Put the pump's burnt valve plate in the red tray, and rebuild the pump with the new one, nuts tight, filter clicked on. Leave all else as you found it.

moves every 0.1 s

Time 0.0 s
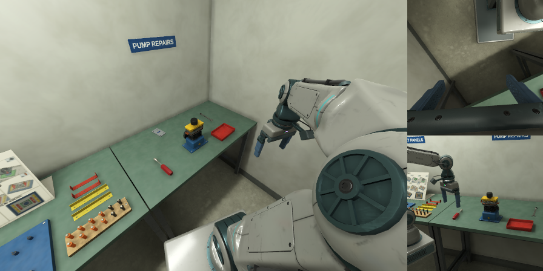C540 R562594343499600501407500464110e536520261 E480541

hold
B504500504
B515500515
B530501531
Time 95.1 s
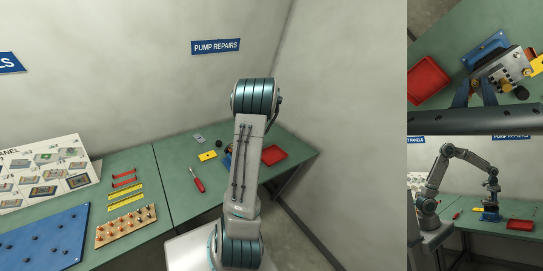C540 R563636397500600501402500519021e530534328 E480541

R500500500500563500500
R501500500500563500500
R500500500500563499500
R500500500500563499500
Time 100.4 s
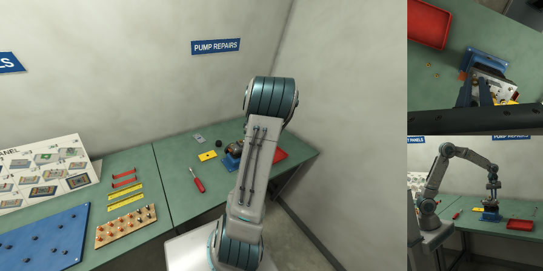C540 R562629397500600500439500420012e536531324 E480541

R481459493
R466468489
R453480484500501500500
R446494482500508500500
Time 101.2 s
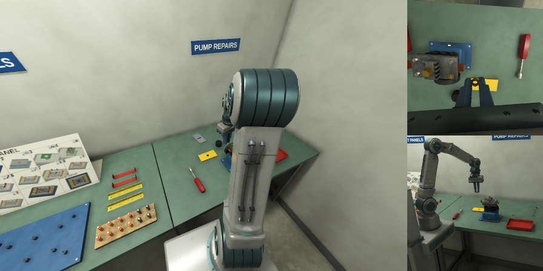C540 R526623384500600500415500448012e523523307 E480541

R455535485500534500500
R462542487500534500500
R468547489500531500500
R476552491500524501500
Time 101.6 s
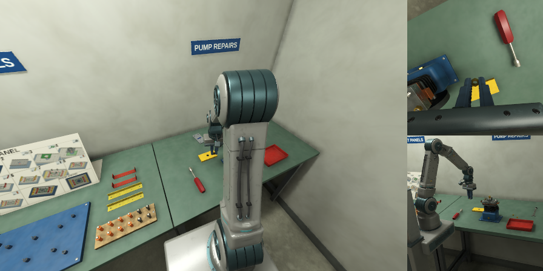C540 R511641379501600500400501490012e518525311 E480541

R481555493500516501500
R486557495501509500500
R490557496501503500500
R494552498
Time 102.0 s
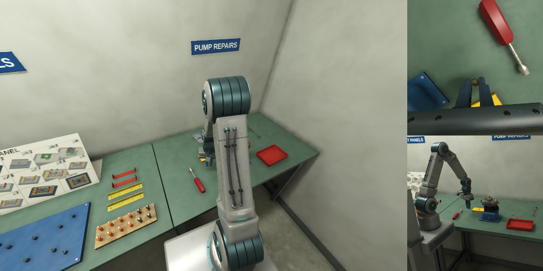C540 R506664377500600500400500501012e512532325 E480541

R498545499
R500533500
R500523499
R500511500
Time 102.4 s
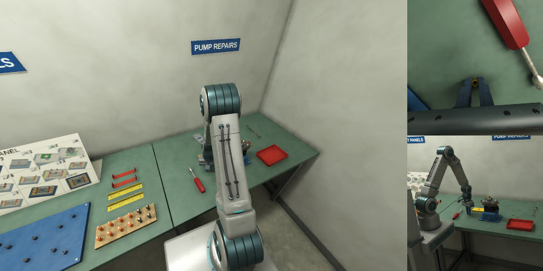C540 R505677377500600500400500501012e510540336 E480541

R500504500
hold
hold
R500500500500500500510
R500500500500500500509
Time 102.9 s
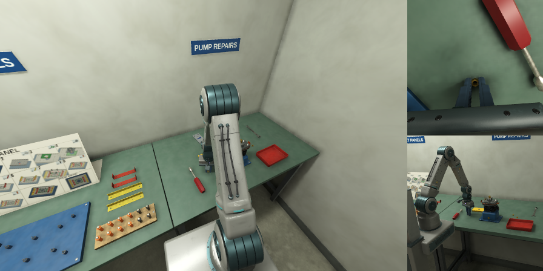C540 R505677377500600500400500501020e510540336 E480541

hold
hold
R500493500500502500500
R500482500500507500500
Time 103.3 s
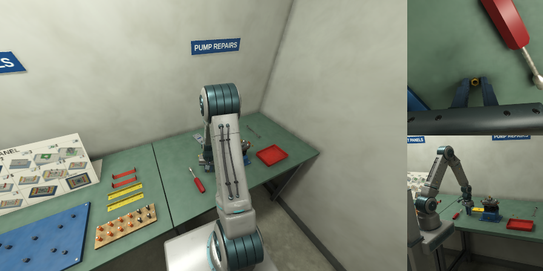C540 R505675377500600500400500503021e510540336 E480541

R501468500500517500500
R502457501500532500500
R503452502500543500500
R504452503500548500500
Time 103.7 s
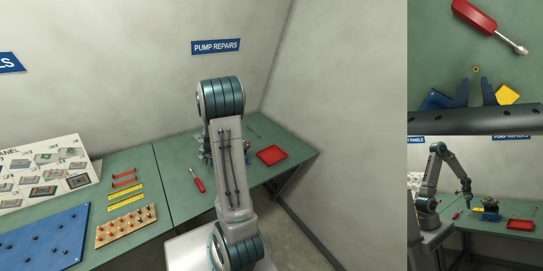C540 R506658377500600500412500547021e509532324 E480541

R507456504500549499500
R510459505500550499500
R512462507500550500500
R515465508500551500500
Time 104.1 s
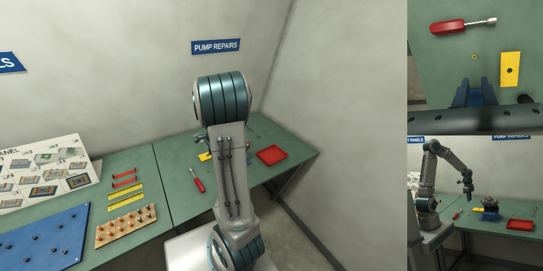C540 R510641379500600500463500593021e508527313 E480541

R519468511500551500500
R523472513500550499500
R528478515500550499500
R533485517500550500500
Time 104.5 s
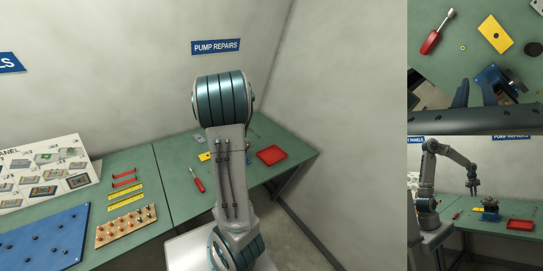C540 R520631385500600500532500595021e508526311 E480541

R537492520501550500500
R541497522501549499500
R539503521500544499500
R533509518500536500500
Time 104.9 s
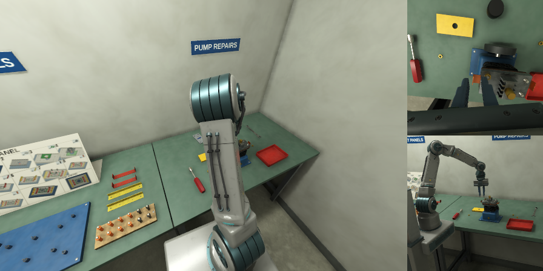C540 R535630393500600500583500556021e506530320 E480541

R523515512500525500500
R512520505501513500500
R503517501
R500510499
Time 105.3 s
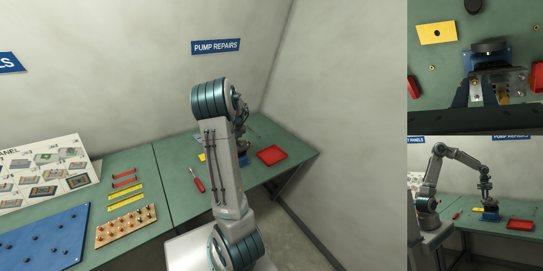C540 R539637396500600500591500542021e506535327 E480541

hold
hold
hold
R500499500499499500500
R500499500499498500500
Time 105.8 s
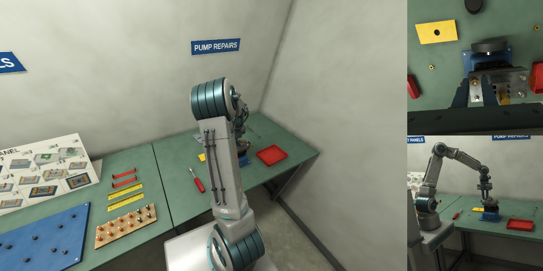C540 R539637396500600500591500542021e506535328 E480541

hold
hold
R500500500501500500479
hold
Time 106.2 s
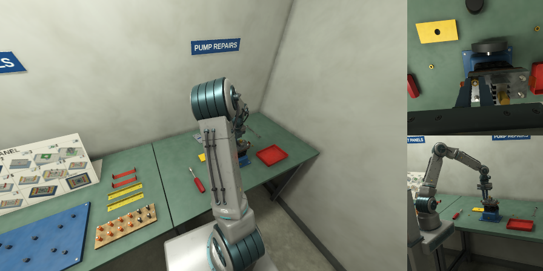C540 R539637396500600500590500543012e506535328 E480541

hold
hold
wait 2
R500500500499476500500
R500500500499451500500
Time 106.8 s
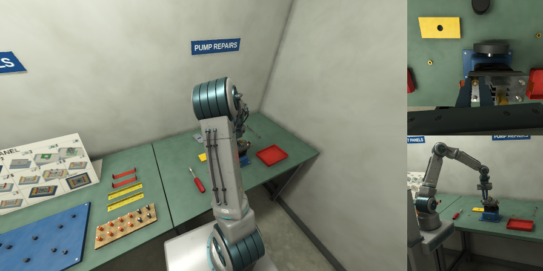C540 R539637396500600500579500561012e507534327 E480541

R500500500500438500500
R500500500500437501500
R499500500499437501500
R499500500499437501500
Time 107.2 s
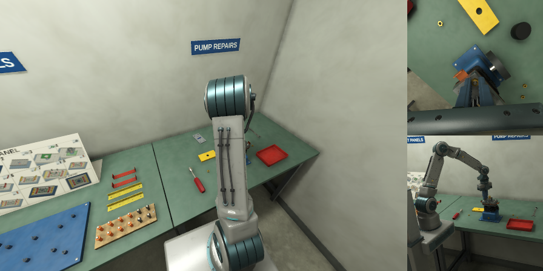C540 R539637396500600500504500600012e514532326 E480541

R499500500499437501500
R499500500499437501500
R499500500499437501500
R500500500499437501500
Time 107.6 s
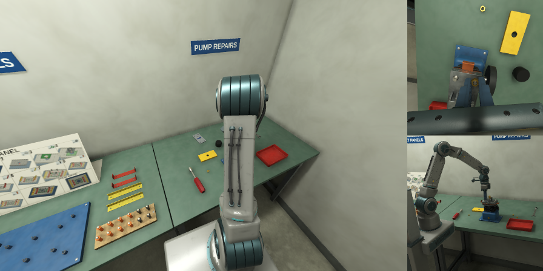C540 R539637396500600500426500567012e520531324 E480541

R500500500499437500500
R500500500500437500500
R500500500500437501500
R499500499499438501500
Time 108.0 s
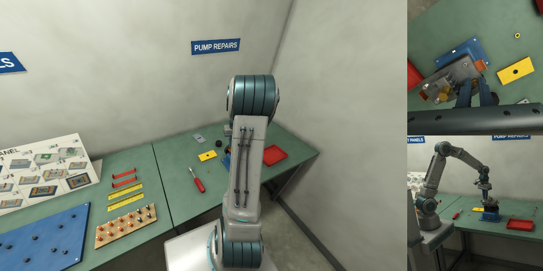C540 R539637396500600500401500486012e525530323 E480541

R499500499499438500500
R499500499500437500500
R500500499500437501500
R500500500499437501500
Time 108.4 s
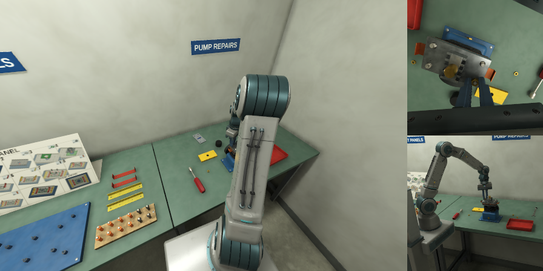C540 R539637396500600500447500415012e530530322 E480541

R500500500499437500500
R500500500500438500500
R499501500500441500500
R499501500500447500500
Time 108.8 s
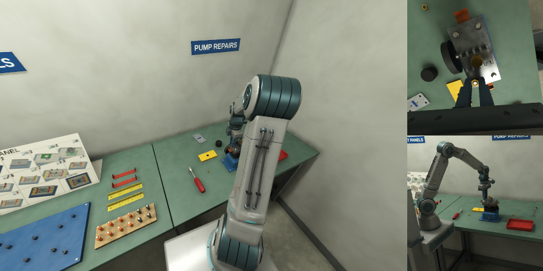C540 R539637396501600500528500404012e535530322 E480541

R499501500500466500500
R499501500499486501510
R500501500499498501509
R501500500500504500500
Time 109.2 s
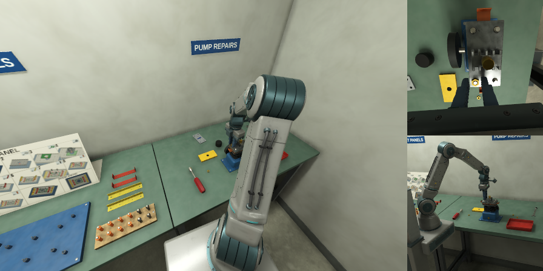C540 R539637395500600500547500412021e537531322 E480541

R501500500501525499500
R499500500500547499500
R499500500500560500500
R500499500500563500500
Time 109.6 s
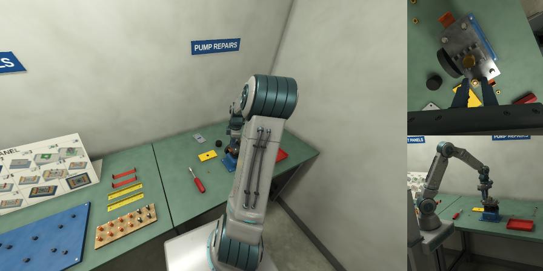C540 R539637395500600500485500401021e534530322 E480541

R501499500501563500500
R500500500500563499500
R500500500500563500500
R500500500500563500500
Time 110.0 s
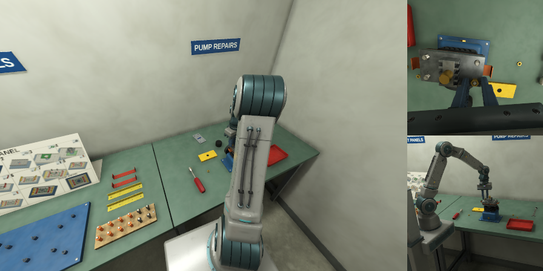C540 R539637395500600500414500448021e529530323 E480541

R500500500501563500500
R500500500500563499500
R500500500500563499500
R500500500500563500500
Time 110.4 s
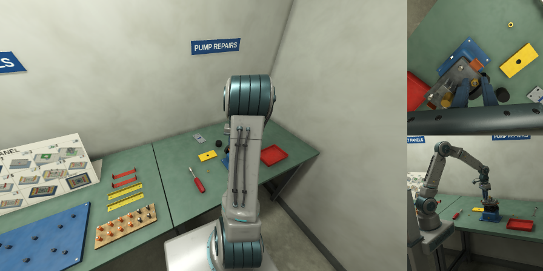C540 R539637396500600500405500533021e524530324 E480541

R500500500501563500500
R500500500500563500500
R500500500500562500500
R500500500500562499500
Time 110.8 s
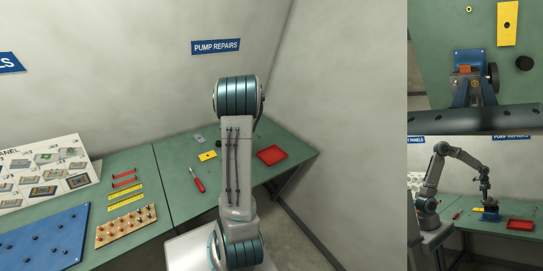C540 R539637396500600500464500593021e518531325 E480541

R500500500500563499500
R500500500501563499500
R500500500501563500500
R500500499501563500500
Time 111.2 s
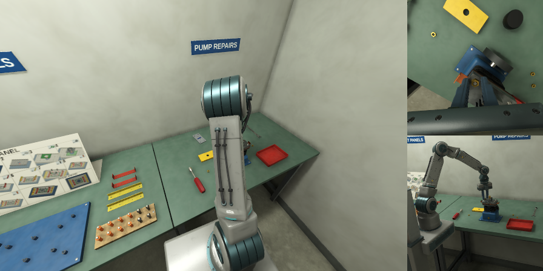C540 R539637396500600500549500587021e512533326 E480541

R500500500500563500500
R500500500500562499500
R500500500500561499500
R500500500501557499500
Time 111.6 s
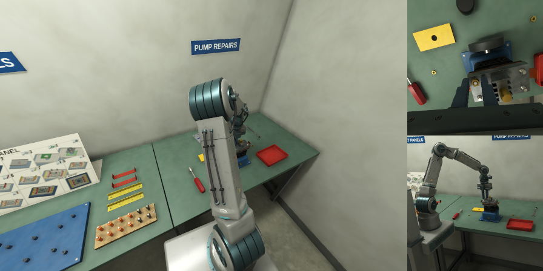C540 R539637396500600500598500520021e505535328 E480541

R500500500501537500500
R500500500500515500500
hold
hold
R500500500500500500500
